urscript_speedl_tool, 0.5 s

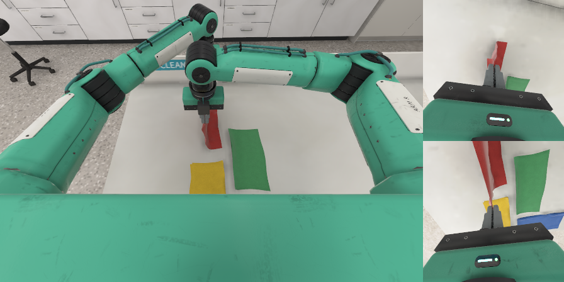R -21 467 348, 1 100 0, 100 -1 2, 2. L -27 496 588, -1 100 0, 100 1 2, 3. Base. Head 0 60. Camera 1491, 0 87 49, 100 0 0

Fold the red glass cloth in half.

speedl(in_tool([0.003, -0.097, 0.083, 0.00, 0.00, 0.00]), a=5) # right
rq_move(255) # right
speedl(in_tool([0.001, -0.088, 0.076, 0.00, 0.00, 0.00]), a=5) # left
rq_move(245) # left
set_base([0.000, 0.000, 0.000])
set_head([0.00, 0.00])
